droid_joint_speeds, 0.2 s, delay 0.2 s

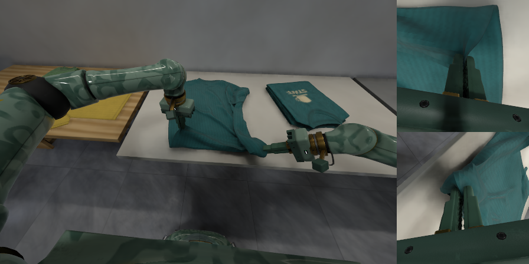R joints 82 78 -94 119 -72 41 -160, 431 -220 78, 20 74 -65, 17 62 76, 5. L joints 94 28 -90 93 119 -103 86, 512 103 85, -2 -5 -100, 20 98 -5, 3. Torso joints 279. Base. Camera 166 6 487, 62 5 -78, 8 -100 0

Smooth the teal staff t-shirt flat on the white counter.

[0.05, -0.05, 0.04, -0.07, 0.01, 0.10, 0.00, 0.95, 0.01, 0.45, 0.19, 0.44, 0.05, 0.16, -0.10, 1.00, 0.000, 0.000, 0.000, 0.00]
